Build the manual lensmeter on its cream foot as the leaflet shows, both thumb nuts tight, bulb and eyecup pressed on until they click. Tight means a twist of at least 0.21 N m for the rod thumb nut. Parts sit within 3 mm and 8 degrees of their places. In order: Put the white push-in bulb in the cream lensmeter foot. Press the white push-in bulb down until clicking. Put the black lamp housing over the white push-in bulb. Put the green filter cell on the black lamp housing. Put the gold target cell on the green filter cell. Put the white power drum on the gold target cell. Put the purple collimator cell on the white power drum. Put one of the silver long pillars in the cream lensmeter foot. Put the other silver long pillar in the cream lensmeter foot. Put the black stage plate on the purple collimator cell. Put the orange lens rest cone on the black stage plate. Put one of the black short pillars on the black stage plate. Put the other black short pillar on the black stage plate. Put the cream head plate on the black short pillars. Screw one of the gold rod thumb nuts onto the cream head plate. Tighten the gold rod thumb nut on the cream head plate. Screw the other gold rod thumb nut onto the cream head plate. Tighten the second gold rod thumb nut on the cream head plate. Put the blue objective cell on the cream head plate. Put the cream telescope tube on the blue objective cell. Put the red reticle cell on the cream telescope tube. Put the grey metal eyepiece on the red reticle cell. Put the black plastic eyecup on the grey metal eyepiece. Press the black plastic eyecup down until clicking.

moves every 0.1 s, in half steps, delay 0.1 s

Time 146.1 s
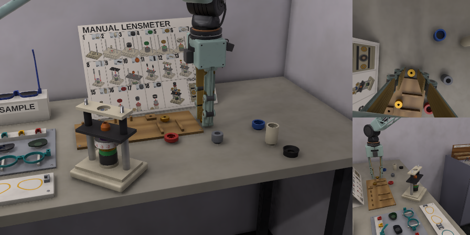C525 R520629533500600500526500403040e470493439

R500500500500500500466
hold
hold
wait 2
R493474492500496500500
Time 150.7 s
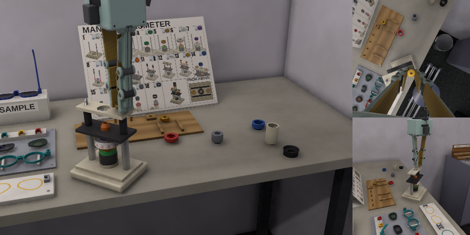C525 R470584458500600500549500413026e437410388

R500502500500584500500
R500502500500584500500
R500502500500584500500
R500502500500584502500
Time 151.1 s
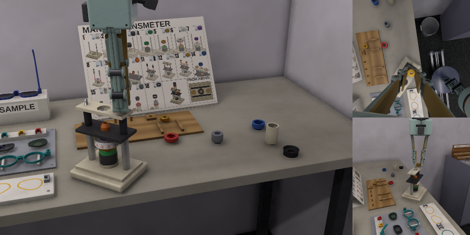C525 R470584458501600500490500400026e437410388

R500502500500584500500
R500502500500582500500
R500502500500582500500
R500502500500584500500
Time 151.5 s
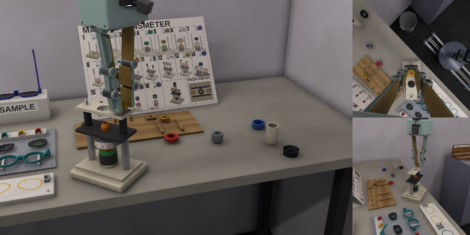C525 R470584458500600500435500424026e437411388

R500502500500584500500
R500502500500584500500
R500502500502584500500
R500502500500584500500
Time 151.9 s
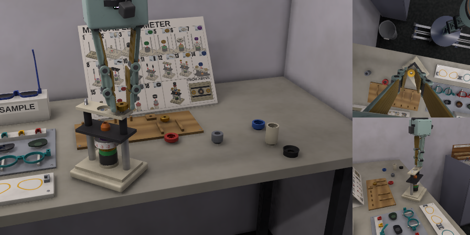C525 R470584458500600500403500476026e437411388

R500500500500584500500
R500500500500582500500
R500500500502582500500
R500500500500584500500
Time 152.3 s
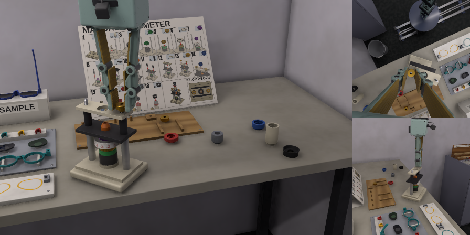C525 R470584458500600500407500536026e437411388

R500500500500584500500
R500500500500584500500
R500500500500584500500
R500500500500582500500
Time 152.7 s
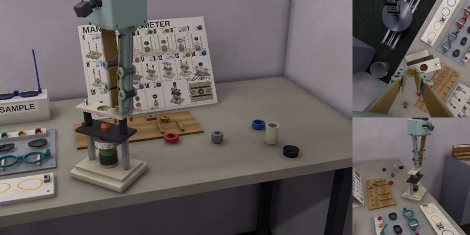C525 R470584458500600500445500584026e437411388

R500500500500582500500
R500500500500582500500
R500500500500584500500
R500500500500584500500
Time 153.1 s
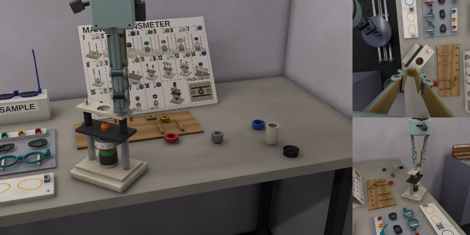C525 R470584458500600500503500600026e437411388

R500500500500584500500
R500500500500584500500
R500500500500582500500
R500500500500582500500
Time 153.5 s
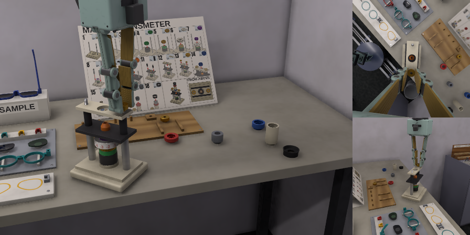C525 R470584458500600500560500580026e437411388

R500500500500584500500
R500500500500584500500
R500500500500584500500
R500500500500582500500
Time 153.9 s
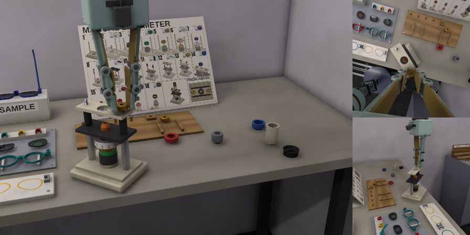C525 R470584458500600500595500531026e437411388

R500500500500568500500
R500500500500548500500
R500500500500526500500
hold
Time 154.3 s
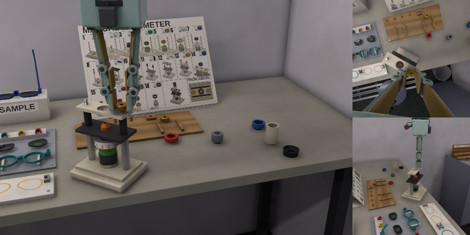C525 R470584458500600500599500487026e437411388

R500500500500502500500
hold
hold
R500500500500502500511
hold
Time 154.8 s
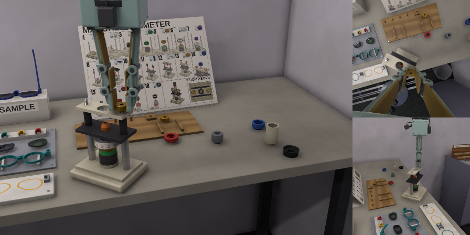C525 R470584458500600500599500485026e437411388

hold
hold
hold
hold
R498500500500482500500
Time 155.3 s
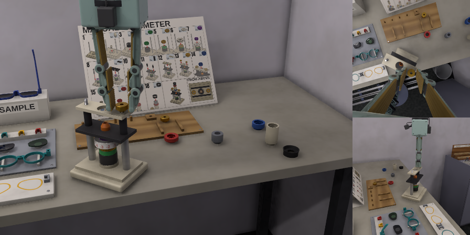C525 R470584458500600500599500484037e437411388

R498500500500464500500
R500500500500442500500
R500500500500426500500
R500500500500416500500
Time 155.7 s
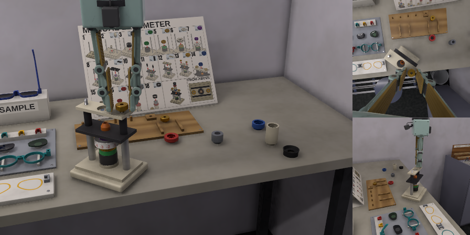C525 R469584458500600500600500509037e437411388

R500500500500416500500
R500500500500416500500
R500500500500416500500
R500500500500416500500
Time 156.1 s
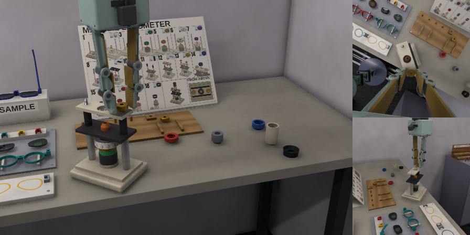C525 R469584458500600500576500565037e437411388

R500500500500416500500
R500500500500416500500
R500500500500416500500
R500500500500416500500
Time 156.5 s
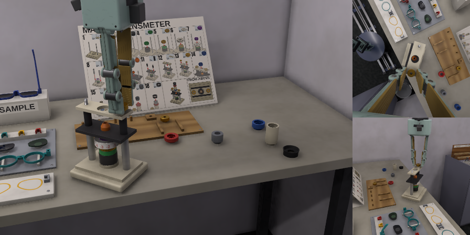C525 R469584458500600500525500597037e437411388

R500500500500416500500
R500500500500416500500
R500500500500418500500
R500500500500416500500
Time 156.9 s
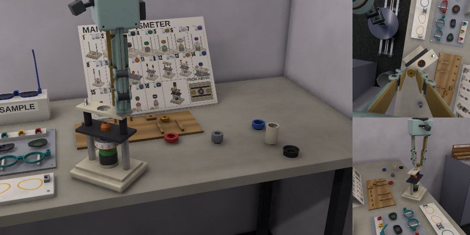C525 R469584458500600500464500593037e437410388

R500500500500416500500
R500500500500416500500
R500500500500416500500
R500500500500416500500
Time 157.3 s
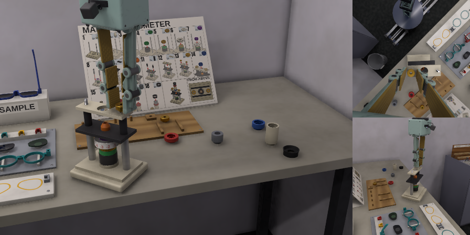C525 R469584458500600500416500555037e437410388

R500500500500416500500
R500500500500416500500
R500500500500416500500
R500500500500416498500
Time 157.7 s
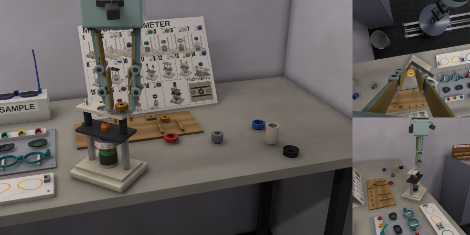C525 R469584458500600500400500496037e437411388

R500500500500416498500
R500500500500418500500
R502500500500418500500
R500500500500416500500
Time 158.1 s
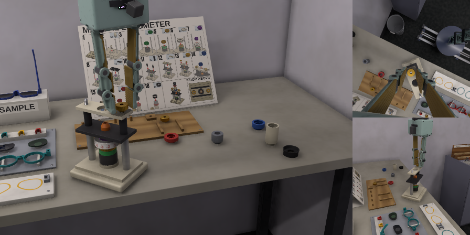C525 R469584458500600500421500439037e437410388

R500500500500416500500
R500500500500416500500
R500500500500416500500
R500500500500416500500
